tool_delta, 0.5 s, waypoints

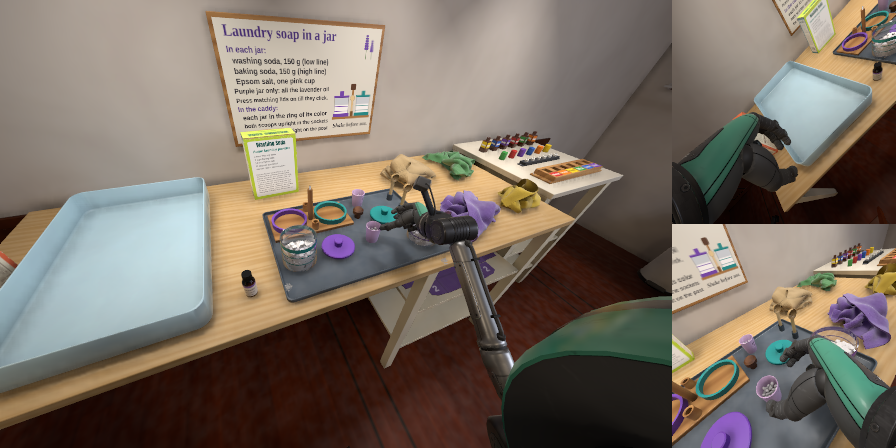R 172 399 509, -61 67 44, 59 1 80, 62, tips 15 8 124, 23 86 125, 6 85 125, -10 40 66, -21 39 60. L -492 212 74, 1 100 0, 15 0 -99, 33, tips 15 -23 124, 24 -70 125, 7 -70 126, -10 -40 66, -21 -39 60. Base. Head -24 33. Camera 504, 3 64 77, 100 -5 0

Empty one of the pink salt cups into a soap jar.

R483501568500500500499t500500500i500499499m500500500r500500500l500500500 L500500500500500500499t500500500i500501500r500500500l500500500 B500500500 E501500
